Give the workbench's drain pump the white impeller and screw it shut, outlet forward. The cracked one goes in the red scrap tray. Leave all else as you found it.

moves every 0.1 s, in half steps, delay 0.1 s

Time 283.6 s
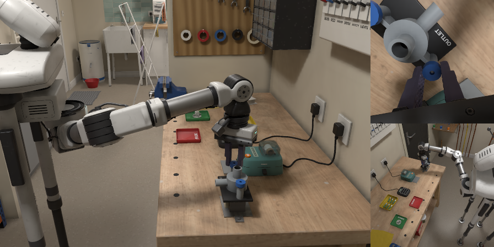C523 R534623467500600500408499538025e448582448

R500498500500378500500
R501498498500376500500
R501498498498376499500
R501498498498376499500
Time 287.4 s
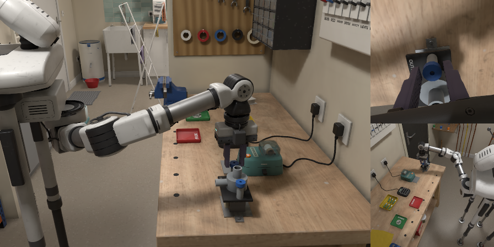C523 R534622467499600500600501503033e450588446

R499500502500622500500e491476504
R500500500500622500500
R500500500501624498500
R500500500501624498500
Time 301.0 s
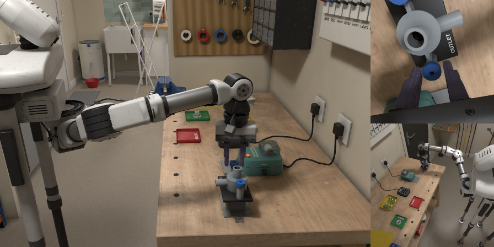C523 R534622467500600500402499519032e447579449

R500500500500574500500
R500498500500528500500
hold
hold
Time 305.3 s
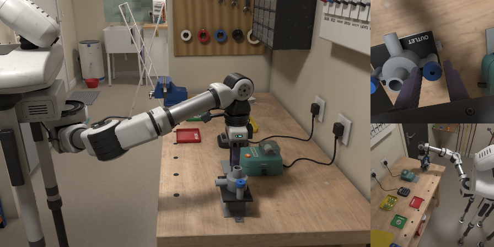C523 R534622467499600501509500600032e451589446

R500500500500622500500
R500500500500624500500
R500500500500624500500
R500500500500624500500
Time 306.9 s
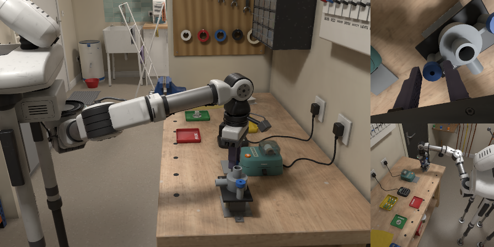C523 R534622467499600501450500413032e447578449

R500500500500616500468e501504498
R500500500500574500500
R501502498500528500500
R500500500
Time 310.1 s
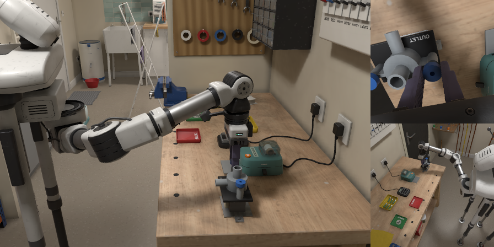C523 R534620467500600500496500600025e452591446

R498466499500510500500
R494444499500540500500
R488432497500574500500
R474440493502596501500
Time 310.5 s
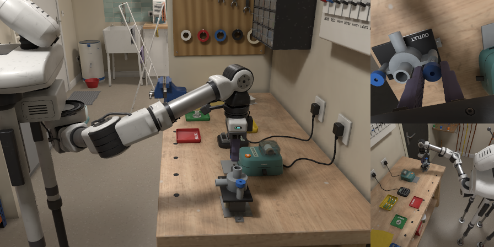C523 R534614466500600500508500600025e452587448

R458462489502606501500e458460489
R442498484500612500500e438476467
R429526483500612500500e423492454
R423552481502612501500e413502450
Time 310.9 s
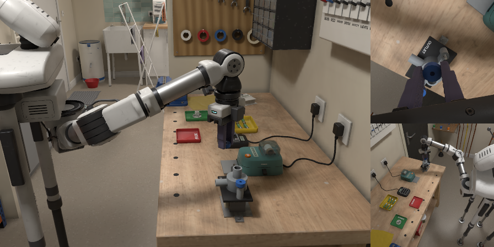C523 R525606464500600500574500567025e444580446

R421566480502612501500e413514450
R424574480502614501500e418526453
R427578482502614501500e422528460
R435584484502612501500
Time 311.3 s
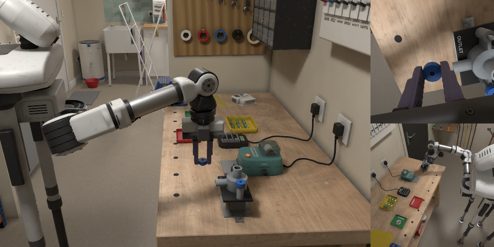C523 R509619461500600500600500492025e425582435

R443586487500610500500
R456588488500606500500
R468584490500596500500
R484568495500562500500
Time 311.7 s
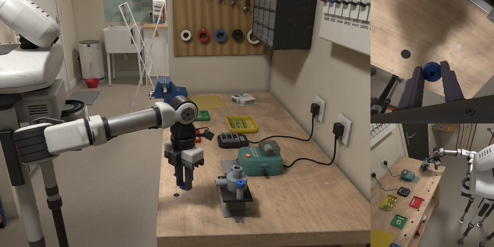C523 R497637458500600500564500423025e411585431

R494548499500528500500
R500530500
R500518500500500500513
R500514500
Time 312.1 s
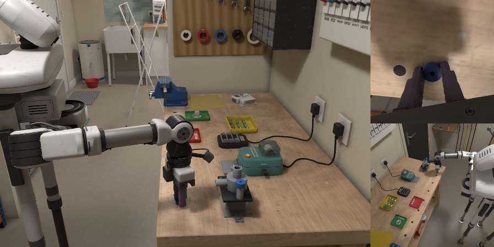C523 R494647458499600500539500408025e409587430

hold
hold
hold
R501504503500500500500
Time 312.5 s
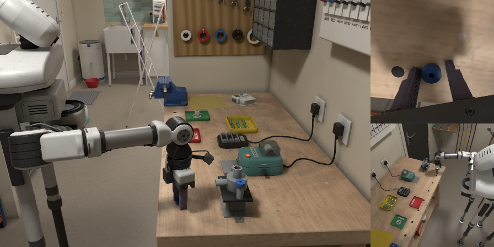C523 R494649457499600500539500408037e409587430

hold
hold
R501482503500528500500e500502500
R502456501500560500500e501494503
R508428498500590500500e505482508
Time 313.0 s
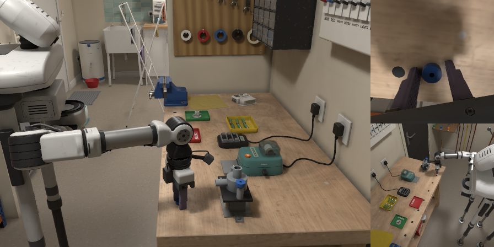C523 R494648458499600500532501405038e409588430

R515414495500608500500e512470512
R527412490500616500500e525476513
R539416486500618500500e541488513
R553424483500618500500e555490517
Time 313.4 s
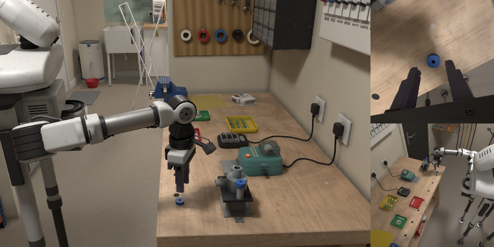C523 R498631456499600500461500408038e412583432

R565434478500620500500e565492520
R574446474500620500500e573494525
R580458471500618500500e576492532
R583466471500618500500e578486540
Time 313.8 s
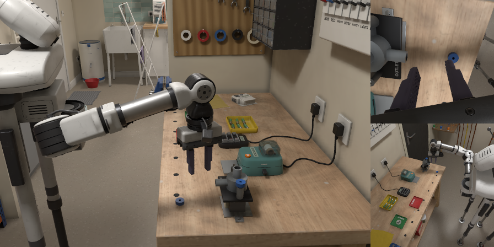C523 R510617451499600501405500470038e425582436

R583472471500618500500e579484547
R581484470498618499500
R576496471498616499500
R555510479498600499500
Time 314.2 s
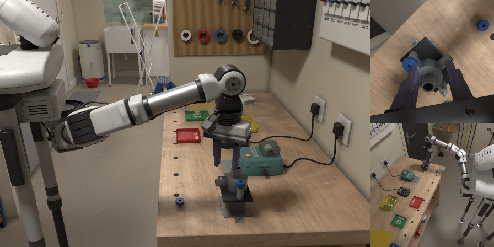C523 R528611445499600501415499553038e442579445

R531522488500578500500
R513518494500544500500
R504508498498516499500
hold
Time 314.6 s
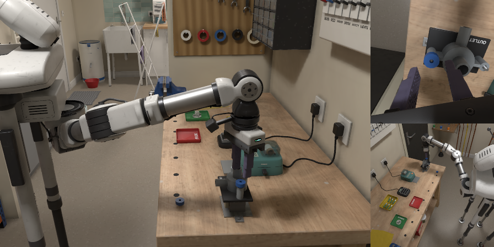C523 R535614442499600501457499590038e449580450

hold
hold
hold
R500516500500496500500
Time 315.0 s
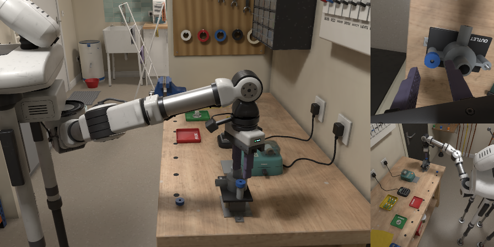C523 R535614442500600500458500591038e449579450

R498530499500494500500
R498534499500492500500
R500528500500492500500
R500524500
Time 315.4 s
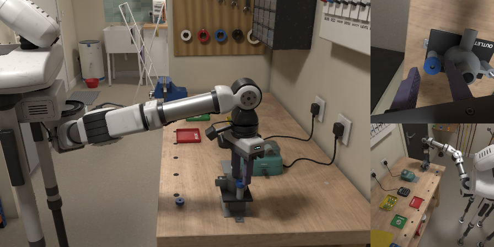C523 R535619442500600500454500589038e448581448

R500520500500500500481
R500510500
hold
R500500500
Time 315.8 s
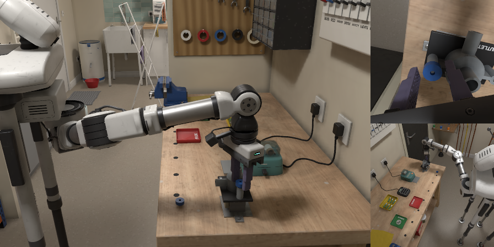C523 R535623442499600500453500588038e447583447

hold
hold
R500500500500490500500
R500500500500450500492
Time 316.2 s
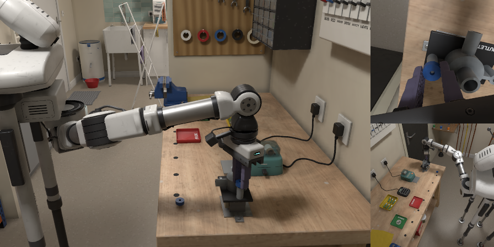C523 R535623442499600500453500588024e447583447

R500500500500404500500
R500500500500382500500
R500500500500376500500
R500500500500376500500
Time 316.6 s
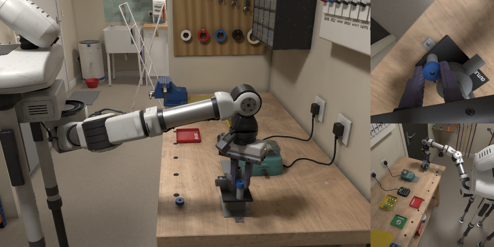C523 R535623442499600501408499539023e448585446

R501500498500376500500
R501500498500376500500
R501500498498376499500
R501500498498378499500
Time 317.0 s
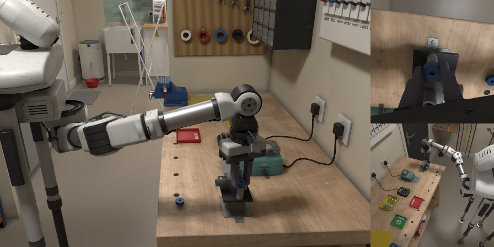C523 R535623442499600501412499452023e448587446

R501500498498378499500
R501500498498376499500
R501500498501376498500
R501500498501376498500
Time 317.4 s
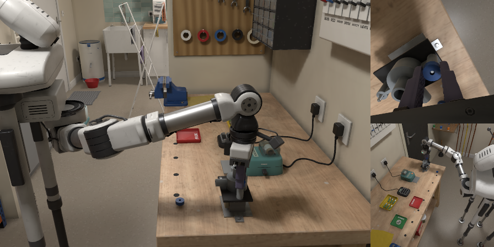C523 R535623442499600500482500402023e449589445

R501500498499376497500
R500500500498376499500
R500500500498376499500
R501500498498376499500
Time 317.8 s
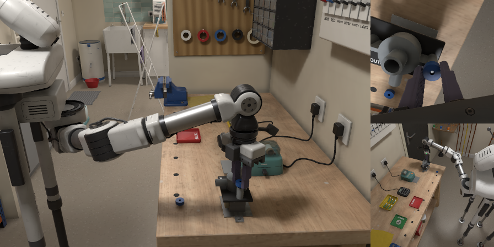C523 R535622442499600500566501425023e449590445

R501500498500376500500
R500500500500376500500e497494501
R500500500501376498500
R500500500501378498500
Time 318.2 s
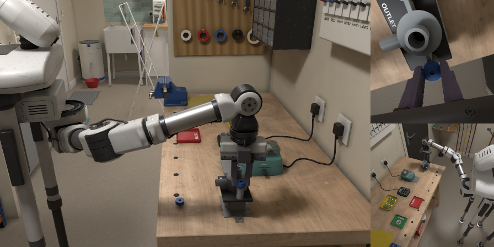C523 R535622442499600500600501505023e450591445

R500500500499378497500
R500500500501376498500
R500500500500384500510
R500500500500426500509
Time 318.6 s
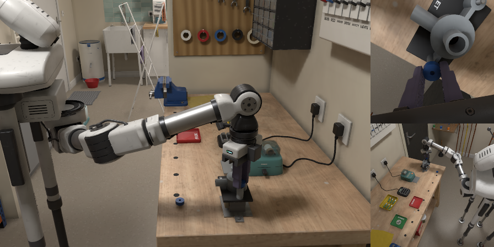C523 R535622442499600500559500581023e450591444

R500500500500470500500
hold
hold
hold
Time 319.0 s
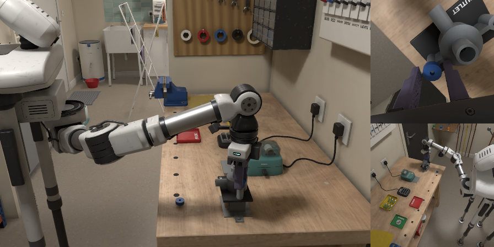C523 R535622442499600500539500592032e450592444

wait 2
R500500500500550500500
R500500500500600500500
R500500500500622500500
R500500500500624500500
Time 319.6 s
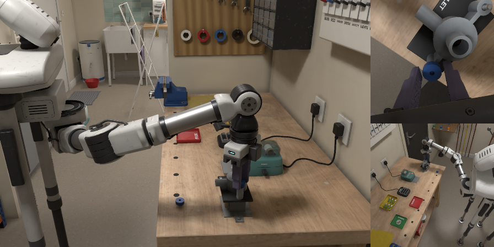C523 R535622442499600500568500573032e450591445

R500500500501624498500
R500500500501624498500
R500500500502624501500
R500500500502624501500
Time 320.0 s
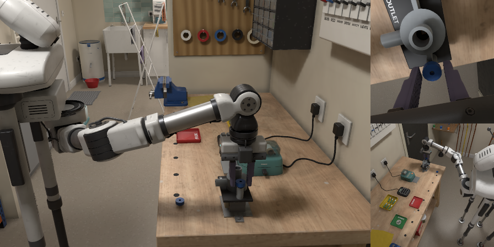C523 R535622442500600500600500492032e449590445

R500500500500624500500
R500500500500624500500
R500500500500622500500
R500500500500622500500
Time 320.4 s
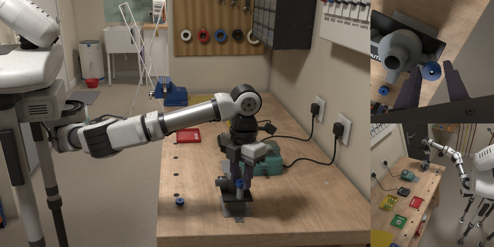C523 R535622442499600500556501417032e449588445

R500500500500624500500
R500498500500624500500
R500500500500624500500
R502500501500624500500
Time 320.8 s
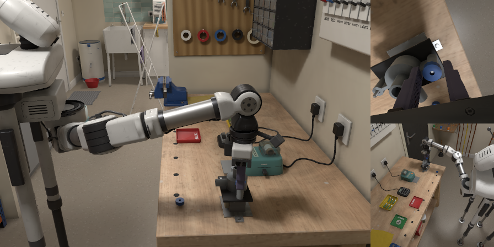C523 R535622442499600500470500405032e448586446

R500500500500624500500
R500500500500622500500
R500500500501622498500
R500500500501624498500
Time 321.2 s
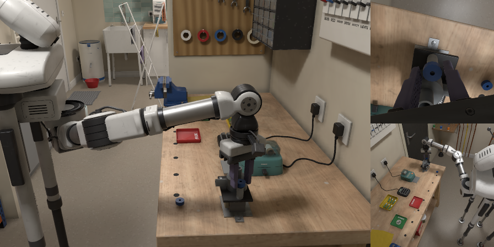C523 R535622442499600500407499464032e447583447

R500500500502624501500
R500500500502624501500
R500500500500624500500
R499498502500616500486
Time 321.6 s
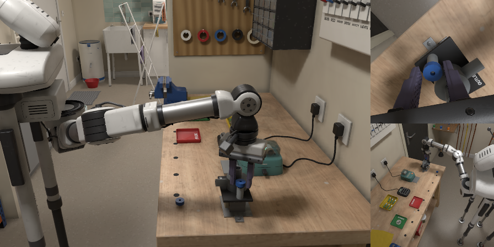C523 R535623442500600501414499550032e447580448

R500500500500574500500
hold
hold
hold
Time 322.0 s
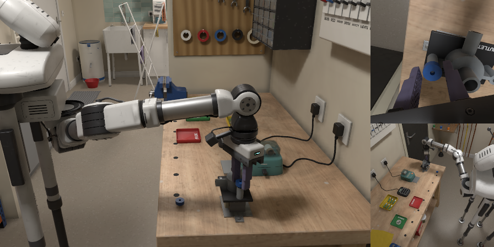C523 R535622442500600500453500588027e446578449

R500500500500500500500
R500500500500492500500
R500500500500450500500
R500500500500404500490
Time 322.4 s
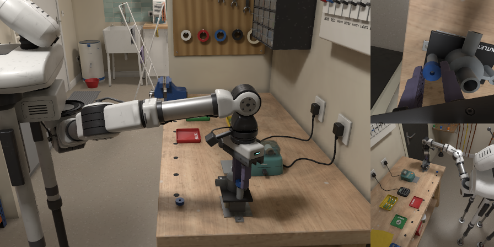C523 R535622442500600500451500587024e446578448

R500500500500382500500
R500500500500378500500
R500500500500376500500
R500500500500376500500
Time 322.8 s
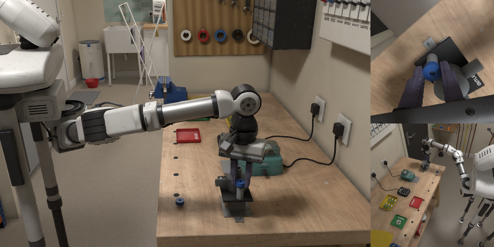C523 R535622442500600501404499529024e447581447

R500500500500376500500
R501500498498376499500
R501500498498376499500
R501500498498378499500
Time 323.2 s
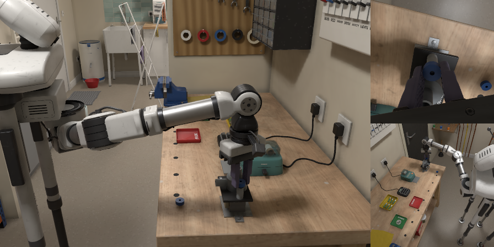C523 R535622442499600501418500443024e448584446

R500500500500378500500
R500500500498376499500
R500500500498376499500
R501500498498376499500
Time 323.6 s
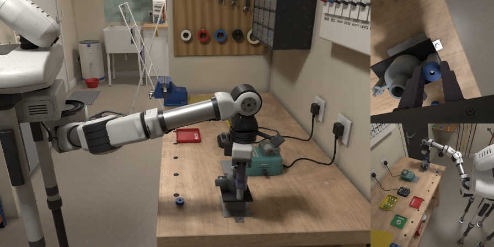C523 R535622442499600501493500400024e448586446

R501500498500376500500
R500500500498376499500
R500500500498376499500
R500500500500376500500
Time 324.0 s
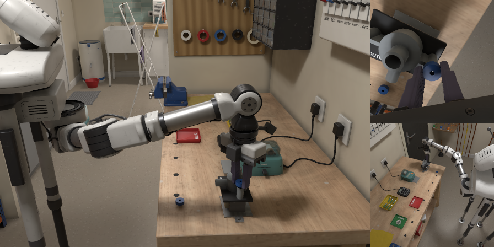C523 R535622442499600500574501433024e449588445

R500500500500376500500
R500500500500376500500
R500500500501376498500
R500500500501376498500
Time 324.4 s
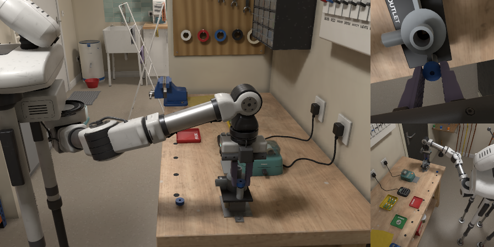C523 R535622442499600500599501516024e449590445

R500500500501378498500
R500500500500386500510
R500498500500426500508
R500498500501470498500
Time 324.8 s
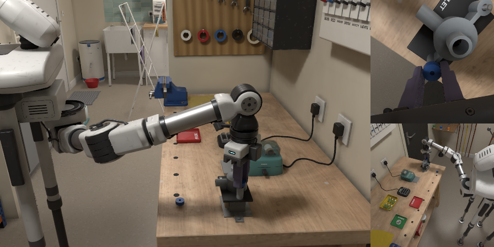C523 R535622442499600500551500586024e450591445

hold
hold
hold
hold
hold
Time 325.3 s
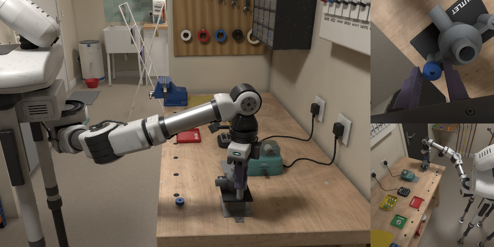C523 R535622442500600501539499592032e450591444

R500500500500550500500
R500500500500600500500
R500500500500622500500
R500500500502624501500
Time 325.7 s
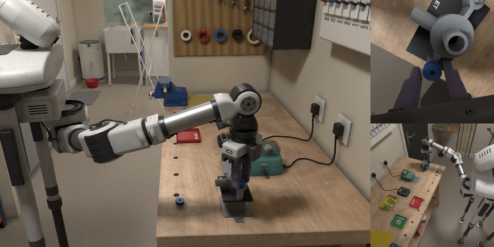C523 R535622442500600500576500565032e449591444

R500500500502624501500
R500502500500624500500
R500500500500624500500
R500500500500622500500
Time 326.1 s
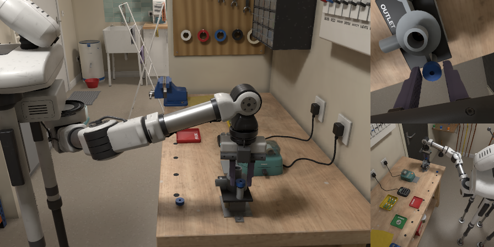C523 R535622442500600500598500481032e449589445

R500500500500622500500
R500500500500624500500
R500500500502624501500
R500500500500624500500
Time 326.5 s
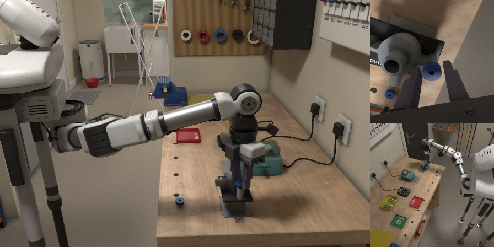C523 R535622442499600500546500411032e448587445

R500500500500624500500
R500500500500624500500
R500500500500624500500
R502500501500622500500
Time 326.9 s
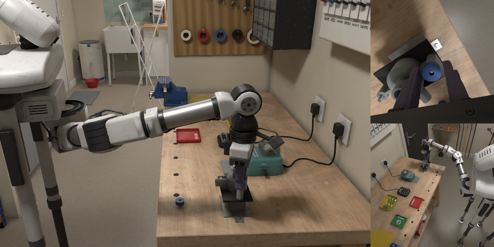C523 R535622442499600500459500409032e448585446

R500500500500622500500
R500500500501624498500
R500500500500624500500
R500500500502624501500
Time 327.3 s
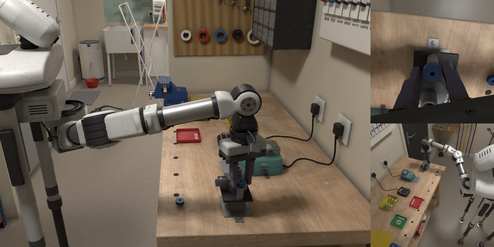C523 R535622442500600500403500475032e447583447

R500500500500624500500
R500500500500624500500
R499498502500622500500
R500500500502614501486
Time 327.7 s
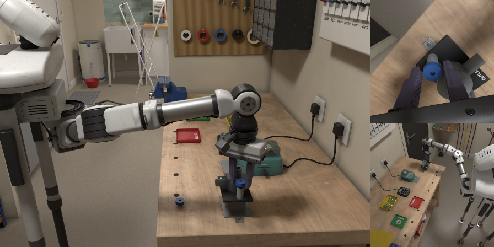C523 R535622442499600500420499560032e447579448

R500500500500574500500
R500500500500530500500
hold
hold
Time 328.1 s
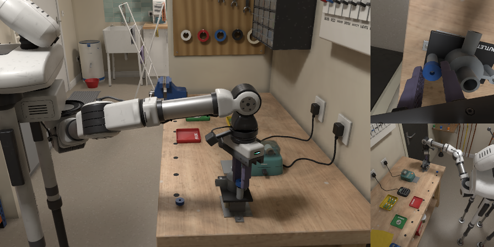C523 R535622442499600500453500589025e446577449

hold
R500500500500490500500
R500500500500450500490
R500500500500406500500
R500500500500382500500
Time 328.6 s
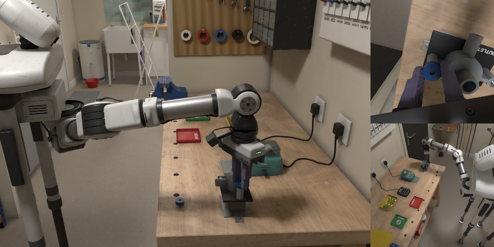C523 R535622442499600500441499581025e446578449

R500500500500376500500
R500500500500376500500
R500500500500376500500
R500500500500376500500
